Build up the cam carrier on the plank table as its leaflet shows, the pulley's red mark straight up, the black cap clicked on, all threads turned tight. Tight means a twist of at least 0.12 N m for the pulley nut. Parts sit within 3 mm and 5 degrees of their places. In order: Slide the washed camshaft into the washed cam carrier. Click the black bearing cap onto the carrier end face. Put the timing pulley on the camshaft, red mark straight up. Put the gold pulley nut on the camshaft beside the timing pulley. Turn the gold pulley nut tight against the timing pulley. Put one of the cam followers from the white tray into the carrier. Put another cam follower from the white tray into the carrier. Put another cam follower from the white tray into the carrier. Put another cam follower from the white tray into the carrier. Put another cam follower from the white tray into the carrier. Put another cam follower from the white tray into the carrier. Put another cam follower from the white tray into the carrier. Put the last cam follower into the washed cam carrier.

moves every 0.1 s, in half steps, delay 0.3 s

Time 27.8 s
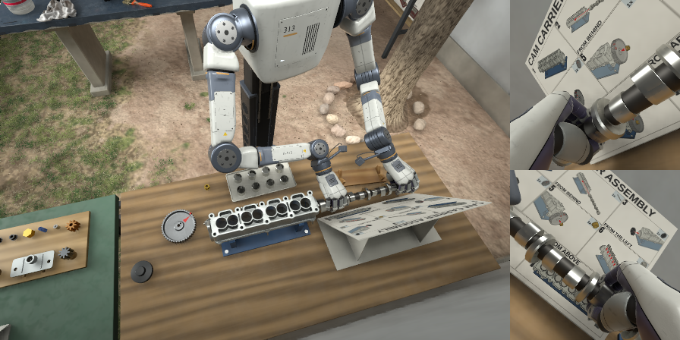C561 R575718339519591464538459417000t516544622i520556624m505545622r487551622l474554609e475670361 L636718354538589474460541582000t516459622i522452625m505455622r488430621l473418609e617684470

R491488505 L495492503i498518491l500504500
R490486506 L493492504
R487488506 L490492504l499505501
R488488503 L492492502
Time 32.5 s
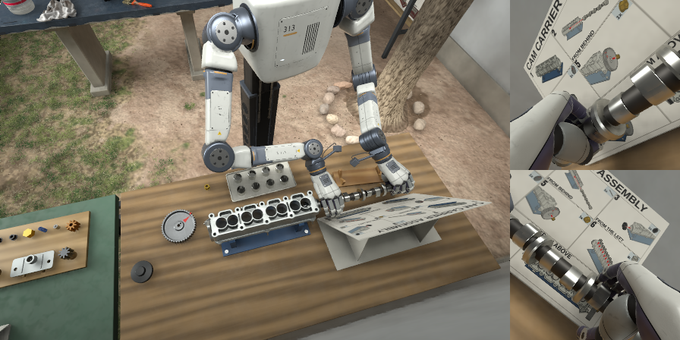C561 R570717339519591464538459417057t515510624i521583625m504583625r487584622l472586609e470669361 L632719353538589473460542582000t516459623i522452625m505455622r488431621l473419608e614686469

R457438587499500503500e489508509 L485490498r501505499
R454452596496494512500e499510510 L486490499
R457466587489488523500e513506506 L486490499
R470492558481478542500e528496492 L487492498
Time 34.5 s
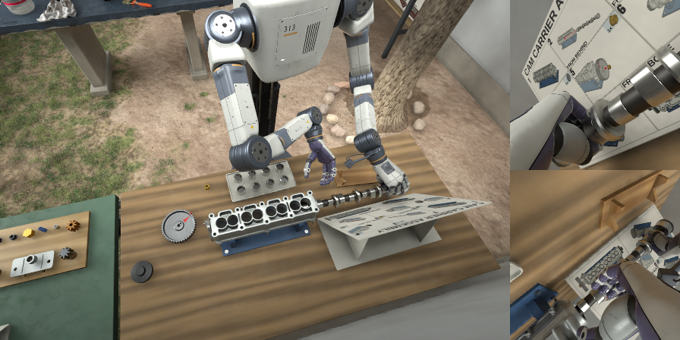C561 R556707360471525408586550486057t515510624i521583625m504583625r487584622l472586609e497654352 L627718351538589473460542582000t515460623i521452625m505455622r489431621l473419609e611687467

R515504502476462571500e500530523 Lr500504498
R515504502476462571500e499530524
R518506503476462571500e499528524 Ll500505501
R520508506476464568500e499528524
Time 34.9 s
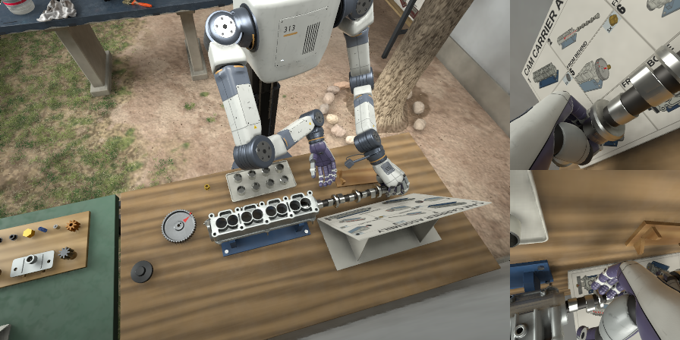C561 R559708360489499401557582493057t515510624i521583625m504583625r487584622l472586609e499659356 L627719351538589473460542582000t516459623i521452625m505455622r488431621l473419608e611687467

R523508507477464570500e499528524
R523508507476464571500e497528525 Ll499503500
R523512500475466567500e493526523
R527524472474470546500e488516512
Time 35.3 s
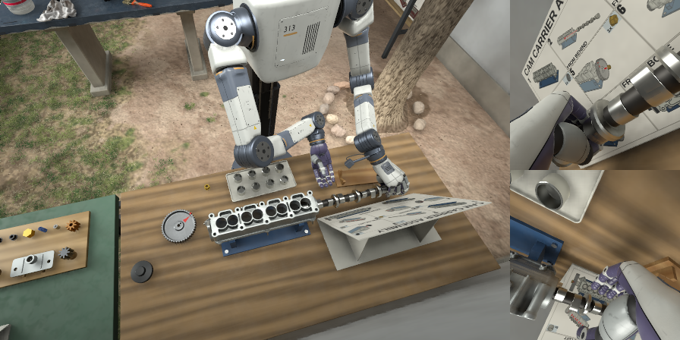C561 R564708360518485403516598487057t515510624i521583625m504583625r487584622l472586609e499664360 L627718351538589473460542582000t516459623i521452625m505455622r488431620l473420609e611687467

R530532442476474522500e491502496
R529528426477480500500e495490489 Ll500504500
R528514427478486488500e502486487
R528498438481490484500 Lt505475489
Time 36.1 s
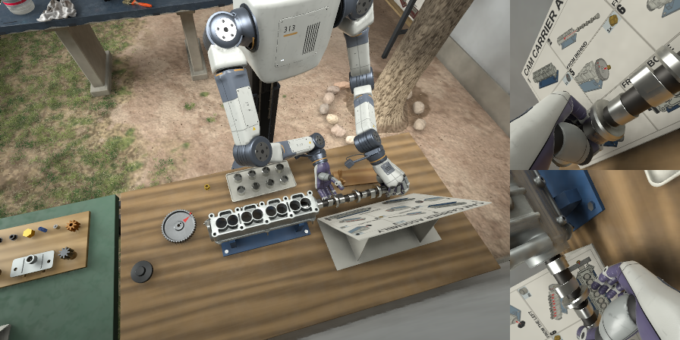C561 R577714346553469421485588455057t515510624i521583625m504583625r487584622l472586609e498667363 L626719351538589473460542582000t516459623i521452625m505455622r488431620l473419608e611687467

hold
hold
hold
hold
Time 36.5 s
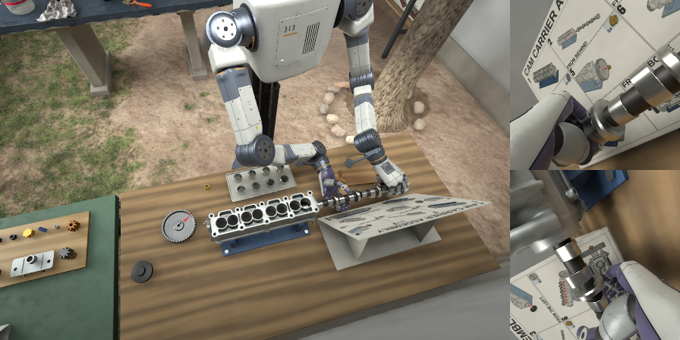C561 R581710341555456429494583444057t515510624i521583625m504583625r487584622l472586609e500666362 L626718351538589473460542582000t516460623i521452625m505456622r488431620l473420608e611687467

R501490502 L497490499l499504501
R505482504 L500490500
R508474505
R506474506 L501492502l499503500
R503472505
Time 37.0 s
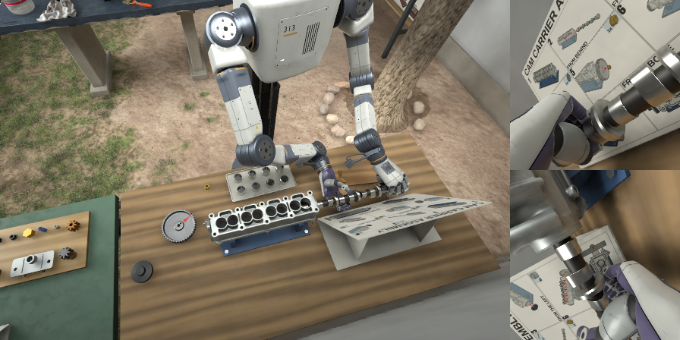C561 R582710341555456429495583444057t515510624i521583625m504583625r487584622l472586609e500666362 L626718351538589473460542582000t516460623i521452625m505456622r488431621l473419608e611687467

R502476503
R501480502 L499492503l499504500
Ri501496501l501497501
Ri501494501
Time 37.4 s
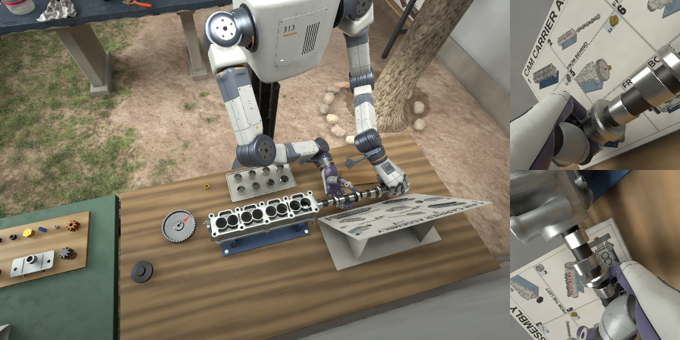C561 R583705342554456429495583445058t515510624i520585625m504583625r487584622l472587609e500664361 L627718351538589473460542582000t516460623i521452625m505456622r488431621l473419609e611687467

Ri502492501l502496501
Ri502490501r500498499l503496501 Ll499505501
R499486503i502489501l503495501
R499480503i501489501
R499476503i501489501r501498500 Ll499503500
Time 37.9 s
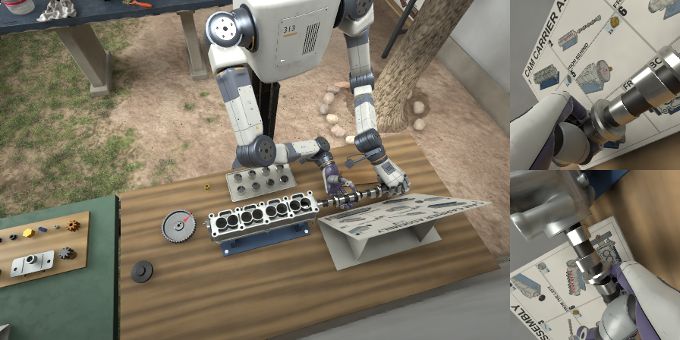C561 R583704342554456428495583445060t515510624i521589625m504583625r487585622l471588609e500664360 L627718351538588473460542582000t516460623i521452625m505456622r488431620l473419608e611687467

Ri501488501
Ri501486500l503495500
Ri501485500 Li498516492l498504501
R499480503i501484500
R497480502r500497500l503496501 L496498505
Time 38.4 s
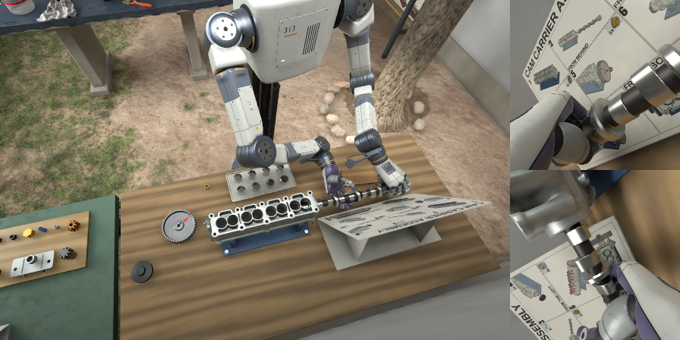C561 R583704342554456428496583445060t515510624i521589625m504583625r488585621l472587609e500664360 L627717351538588473460542582000t516459623i521451625m505456622r488432620l473419608e612687467

R488482500i501484501l504496501 L486500504
R476482499 L475500501l499503500
R467482497i501484500r499498501 L465502500
R465482496i501483500e459500487 L462502500
R465482496498500504500i501483500l504497500e459502490 L462502500t504470483i499519490r500501501l500505501
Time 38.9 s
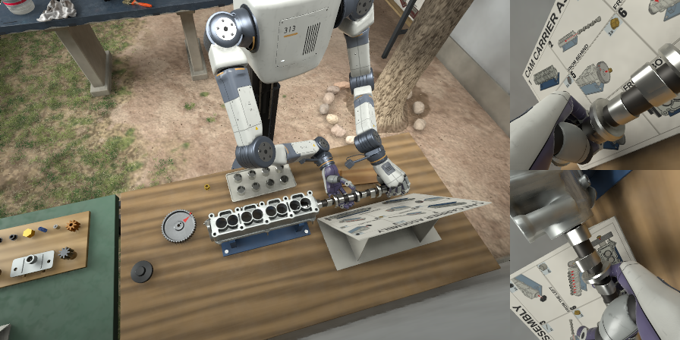C561 R582704341554456428496583445059t515510624i521586625m504583625r488583621l472585609e500664360 L626717350538588473460542581000t516459623i520451625m505456622r488433620l473419609e611687467

R466482498 L465500500
R478480499 L475500501r500502500
R490482504 L489500505t504472484r500503500l500503500
Ri500485500r501500499l504499500 Ll499502500
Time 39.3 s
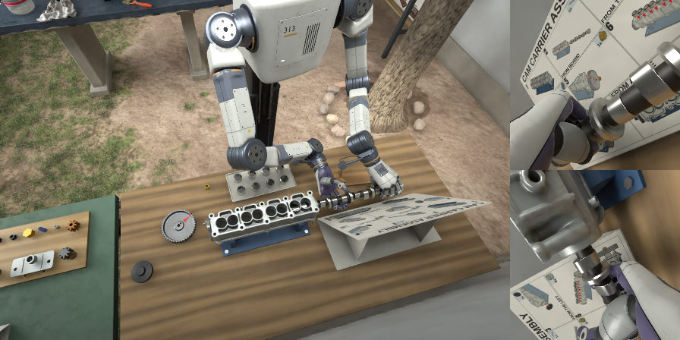C561 R576704340554455429496583445058t515510624i521584625m504583625r487583622l472585609e493664358 L619718349538588473460542581000t516458622i520451625m505455622r488434620l473419609e607688465

Lt504472485r500502500
Lr500503499l499503500
R496482505i500484500r500501500 L494498506
R486482504 L485498502
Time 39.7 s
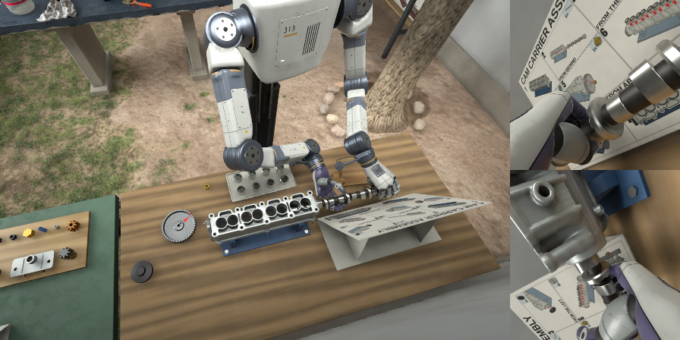C561 R574704339554455429496583444058t515510624i521584625m504583625r487583622l473585609e491664358 L617718349538588473460542581000t516457622i521451625m505455622r488436621l473419609e605689464

R478482502l504499500 L477498500l499504501
R473482502 L472498501
R479482504l504500500 L475498501e492502491
R487482506i500484499 Ll500502500
hold
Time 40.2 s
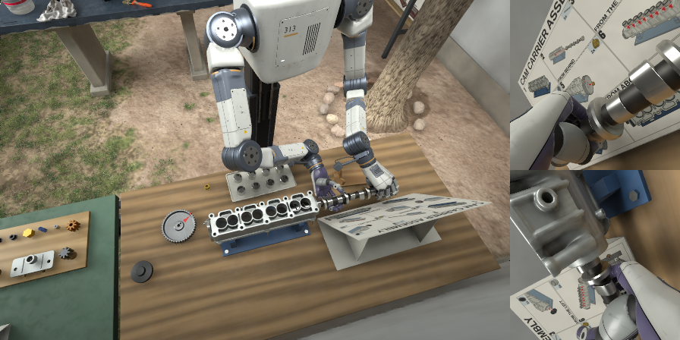C561 R572704339554455429496583445058t515510624i521584626m504583625r488584621l473585609e489664357 L616718348538589473460542581000t516457622i521451625m505455622r488437620l473420609e604689464

Ri500484499
Rl504500499 Ll499503500
Ri500485500
R497482507 L496500505
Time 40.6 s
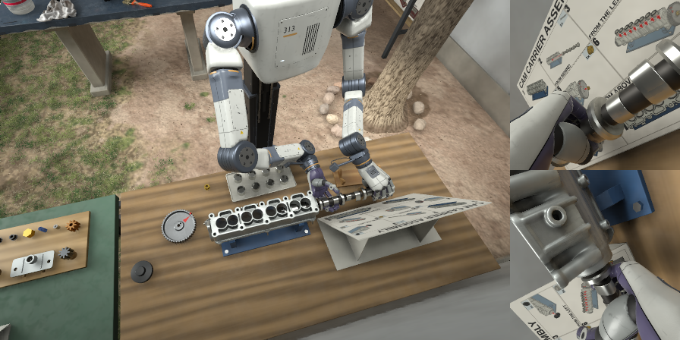C561 R569704338554455429496583444057t515510624i521583625m504583625r488584621l473586610e486664356 L613718347538588473460542581000t516457622i521451625m505455622r488438620l473420609e603690463

R494484506 L493502504l499503500
R493484504 L489506502
R492484502l505498500 L489504502l499504501
Ri500485500 L492502502
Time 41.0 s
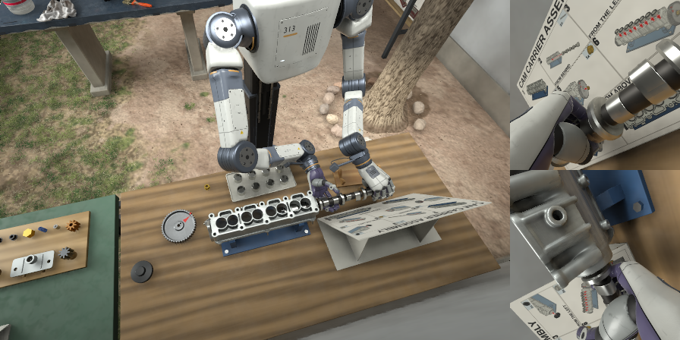C561 R569704338554455429496583444058t515510624i521583625m504583625r488584621l473587609e486664356 L613719347538588473460542581000t516457622i521451625m505455622r488438620l473420609e603690462

Rl505497500
Ll500502500
Rl504495501 L497498507
hold
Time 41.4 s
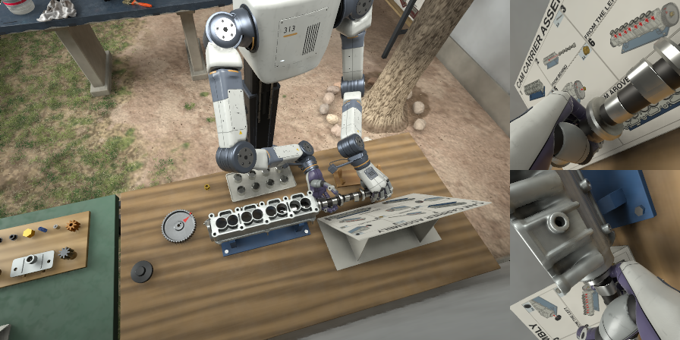C561 R567705337554455429496583444057t515510624i521583625m504583625r488584621l474588608e485663356 L611720347538588473460542581000t516457622i521451625m505455622r488438620l473421609e602690462

R500482507l503494501
R499484506i500486499l503494501 L496500505
R496484505i500487499l503493501 L493500504
Rl502493501 L489498502
R493482504i501489500 L488498503
R491482505i501490500l502492502 L485498502
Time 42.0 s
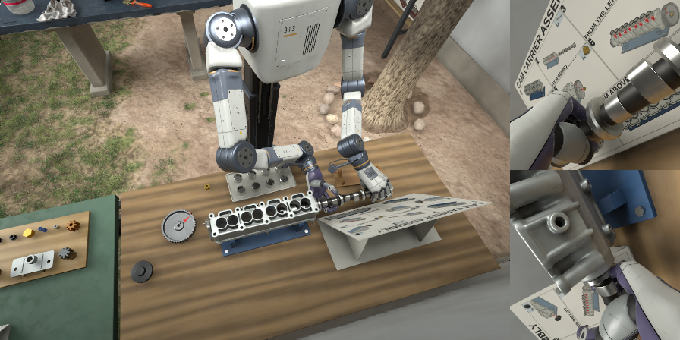C561 R567705337554455429496583444057t515510624i521582625m504583625r488584621l476588608e485663356 L611720347538588473460542581000t516457622i521451625m505455622r488438620l473421609e602690462

Ri501491500 L486498504
R497484507 L488496503
R497484507 L488494503
R496486505i501492500l502492501 L486494504
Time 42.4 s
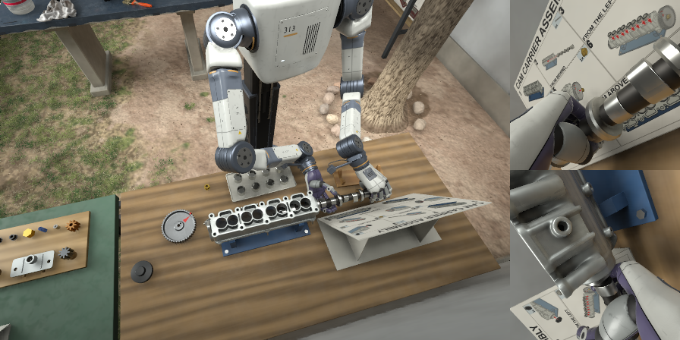C561 R566705337554455429495583444056t515510624i520581625m504583625r488584621l476588608e484663356 L610720346538588473460542581000t516457622i521451625m505455622r488438620l473421609e601690461

R496486505 L486494504
R496488505i501493501 L486494504
Rl502492501
R496488505l502491501 L486492504
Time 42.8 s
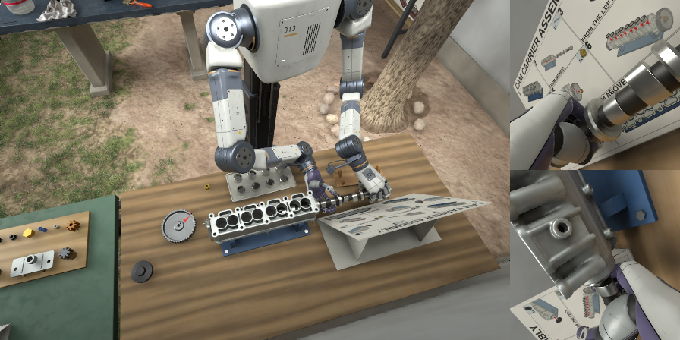C561 R566705337554455429495583444056t515510624i521581625m504583625r488584621l476588609e484663356 L610720346538589474459542581000t515457622i521451625m505455622r488438620l473421609e600690461

R499488506i501493500 L488492503
R500490507l502492500
R500490507 L490496504
R500490507i500494500 L488496503
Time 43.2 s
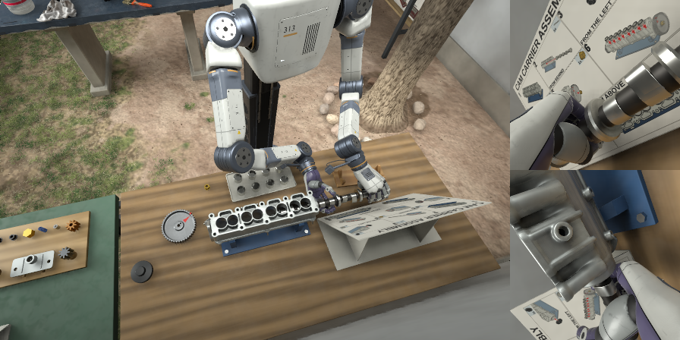C561 R565705337554455429495583444057t515510624i521582626m504583625r488584621l476586609e484663356 L608720346538588473460542581000t515457622i521451625m505455622r488438620l473420609e600690460

R500490507i500495500 L488494503
R500490507l501493501
Ri500496500
hold
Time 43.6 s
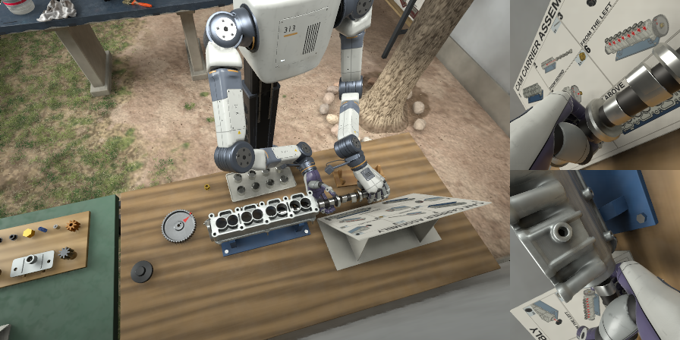C561 R565705337554455429494583444056t515510624i522581626m504583625r488584621l477585608e484663356 L608719346538589473460542581000t515457622i521451625m505455622r488438620l473420609e600690460

Ri500496500
R499494506i500496500l502495501
R498504504i500496500
R496516500l501498501 L492496502
R493524500i499497500 L485492498e500498488
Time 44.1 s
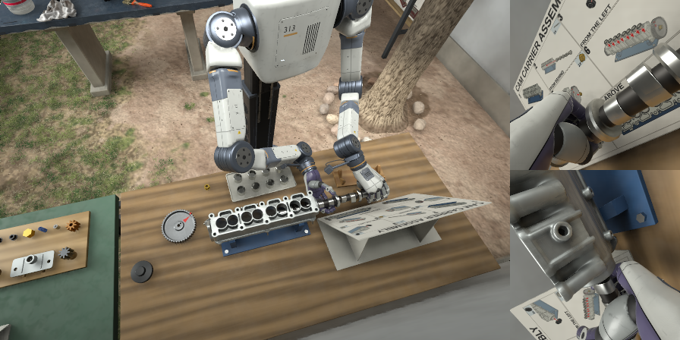C561 R566705337554455429495583444057t515510624i522582626m504583625r488584621l476583609e484663356 L608719345538589473460542581000t515457622i521451625m505455622r488438620l473420609e599691460

R492528498i499500500l499501501 L479490492e503498482
Ri500504500l496504500 L479490489r500502500e501498483
Ri500504500l496505499
R498500501
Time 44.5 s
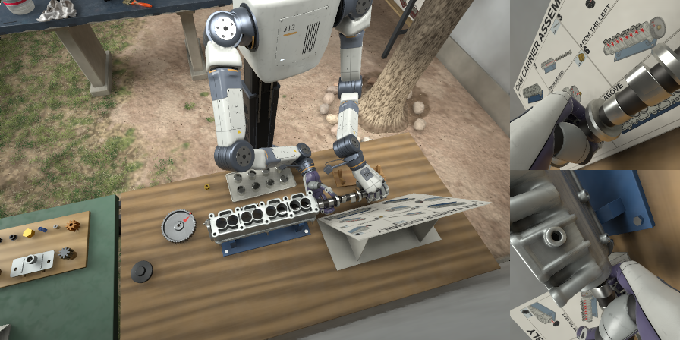C561 R565708337555455429495583444055t515510624i521579626m504583625r488584621l477581610e484664357 L607719346538589474460542581000t515457622i521451625m505455622r488438620l473420609e599690460

hold
Ri500501500l499501500 Lr500503499
L499500498t504476488i498515492m499502499r500502500
L503502498t501495497i500499499m499490502r499495500l499502500
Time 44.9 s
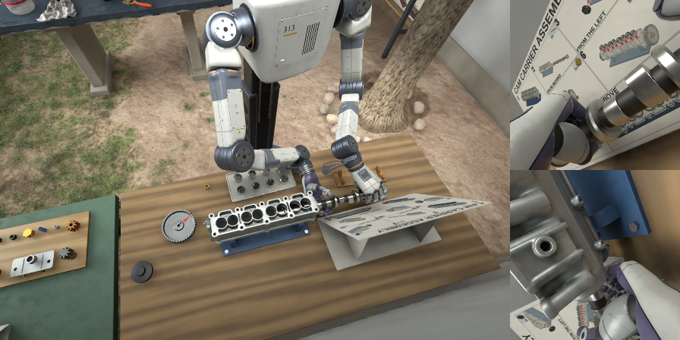C561 R565710336555456429495583444057t515510624i521582626m504583625r488584621l473585609e484665357 L605719345538589473460542582000t515457622i521451625m505455622r488437621l473420609e600690458

L504502500t500517502i500481501m499475504r500494500
Lt500526503i499475501m500471504r500488500l499501500
L501500502t500526502i499483500m500480501r500489501
Lt500517501i499488500m500490500
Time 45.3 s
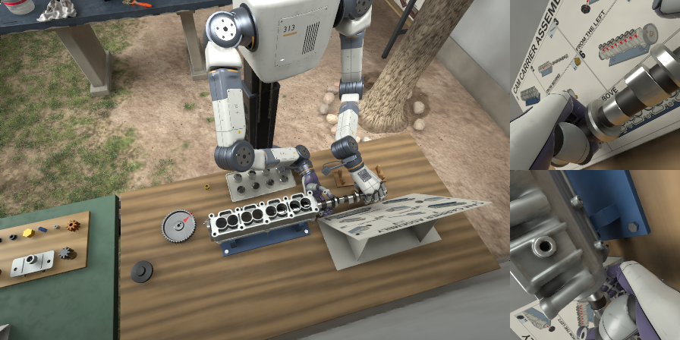C561 R565710336555456429495583444057t515511624i521583626m504583625r488584621l472586609e484665357 L605720344538589473460542582000t515457622i523450625m505453622r488436621l473420609e600690458

Lt500504500
Lt500498500
hold
hold
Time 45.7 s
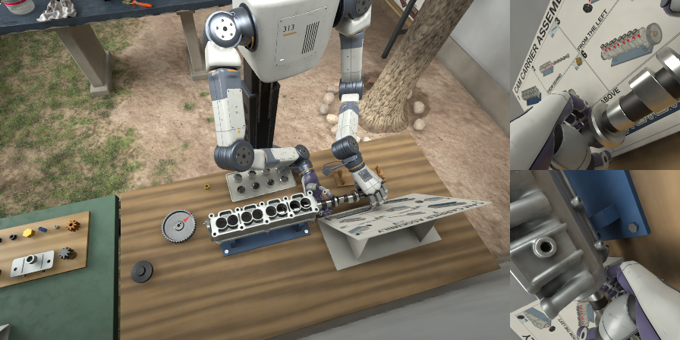C561 R564710337555456429495583444057t515511624i521583626m504583625r488584621l472586609e484665357 L606719344538589474459542581043t515485624i521428625m504425625r488424622l472421609e600690458

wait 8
L507500503508502509500
L511502507518504517500
L516502511525506525500
L517502513528508527500
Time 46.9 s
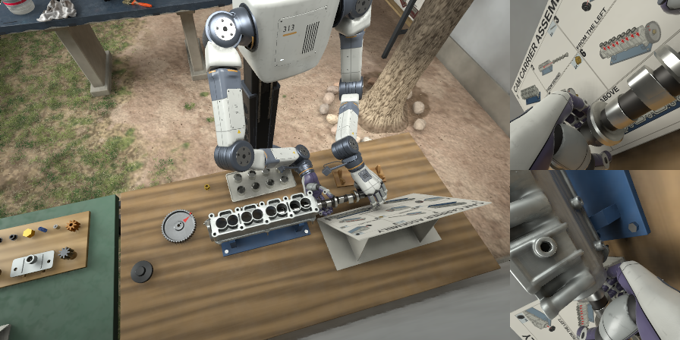C561 R564710337555456429495583444057t515511624i521583626m504583625r488584621l472586609e484665357 L606720344538589474459541581044t516483624i521424626m504424626r488423622l472421609e600690458

L518502515529508529500
L518502515530506531500
L518504517530506531500
L519502516530508531500
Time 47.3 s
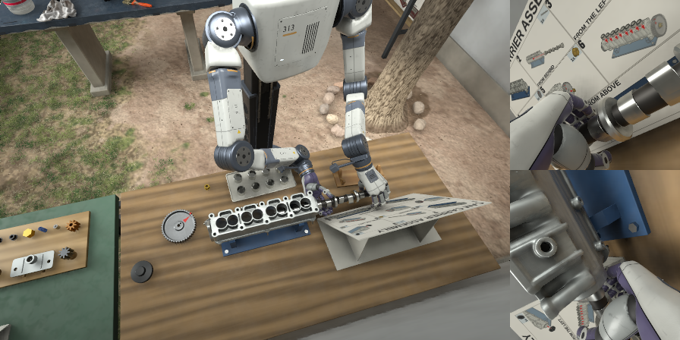C561 R564710337555456429495583444057t515511624i521583626m504583625r488584621l472586609e484665357 L608721347525596486457524587044t515483624i521424626m504423626r488423622l473420609e604688456

L519502516530508531500e535476474
L520502514530508531500
L523502514529508529500
L521504515528508530500
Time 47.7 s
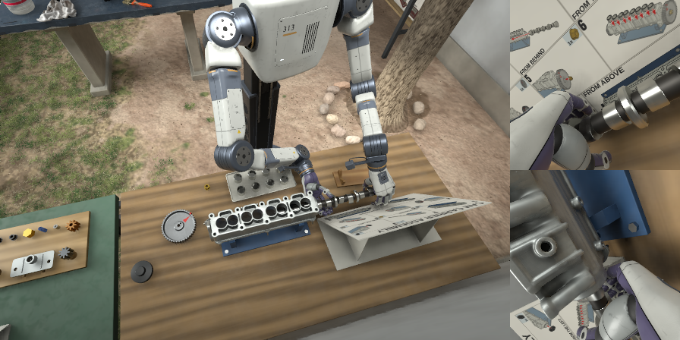C561 R564710337555456429495583444057t515511624i521583626m504583625r488584621l472586609e484665357 L610722351505600506460497591044t515483624i521424626m504423626r488423622l472421609e610685452

L517502513525506525500
L512502509519504519500
L506500506
hold
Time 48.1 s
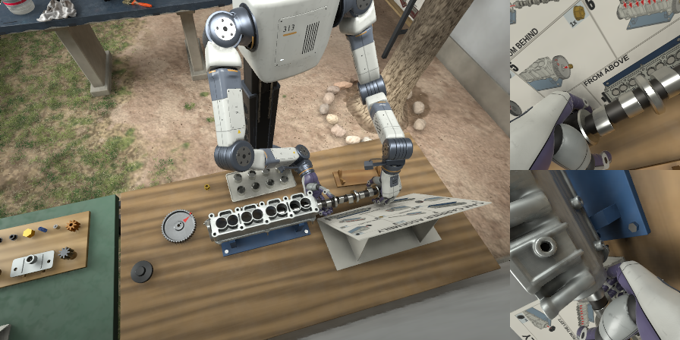C561 R564710337555456429495583444057t515511624i521583626m504583625r488584621l472586609e484665357 L614722354486596525468472590044t515483624i521424626m504423626r488423622l472421609e616680446

hold
hold
Lt500495500i500506500m500505500r500505500l500506500
hold
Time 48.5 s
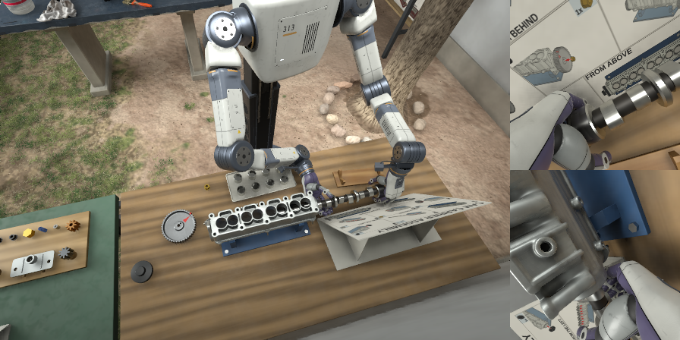C561 R564710337555456429495583444057t515511624i521583626m504583625r488584621l472586609e484665357 L615722356479592533472462588044t515483624i521424626m504424626r488423622l472421609e617679443

Lt500495500i500506500m500506500r500506500l500506500
Lt499496500i500507500m500506500r500506500l500505500
L500500500501500502500t499496500i500506500m500506500r500506500l500505500
Lt500496500i500502500m500506500r500506500l500505500
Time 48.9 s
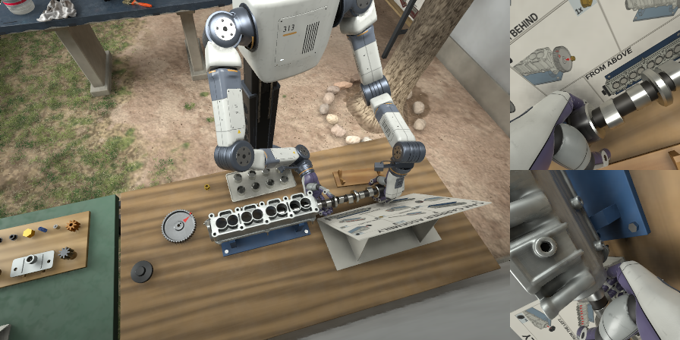C561 R564710337555456429495583444057t515511624i521583626m504583625r488584621l472586609e484665357 L615722356479592533472462588035t516479624i521429626m504428626r488427622l472426609e617679443

Lt500496500m500506500r500506500l500505500
Lt500496500m500506500r500506500l500505500
Lt500495500m500506500r500506500l500505500
Lt500495500m500506500r500506500l500505500
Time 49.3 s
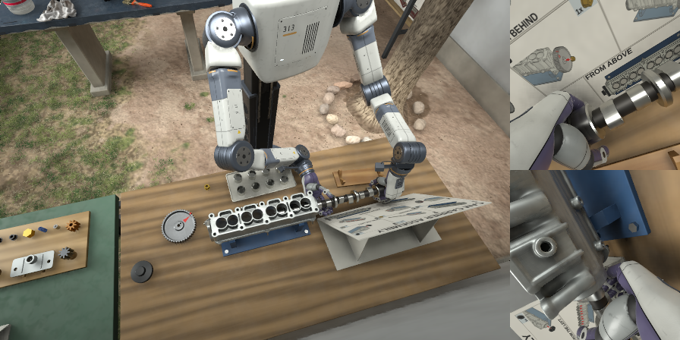C561 R564710336555456429495583444057t515511624i521583626m504583625r488584621l472586609e484665357 L615722356478592534472461588025t515474624i521434626m504435626r488435622l473432609e617679443

Lt500495500m500506500r500506500l500505500
Lt500501500m500506500r500506500l500505500
Lm500506500r500506500l500505500
Lt501486496i500509498m500503498r500500499l500502500
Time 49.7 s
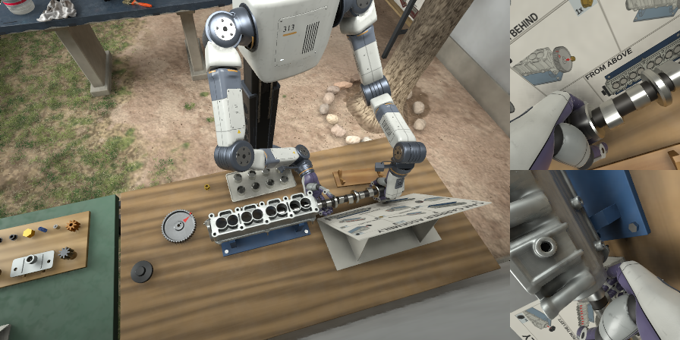C561 R564710337555456429495583444057t515511624i521583626m504583625r488584621l472586609e484665357 L615722356478592534472461588017t515470625i521433626m504443626r488442622l473439609e617679443

Lt503471489i500516495m500505496
Lt504463483i499521493m500506495
Lt502471486
Lt501476488
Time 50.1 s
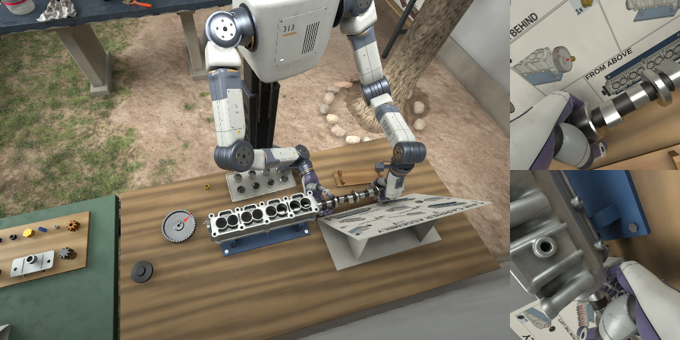C561 R564710337555456429495583444057t515511624i521583626m504583625r488584621l472586609e484665357 L615722356478592534472461588008t516465623i521436625m504449625r488447621l473443609e617679443

Li500514496
hold
L502498499
hold
Li499514495m501508493r502514493l505511495
Lm501513490
Lm501512490r502513492l505511495
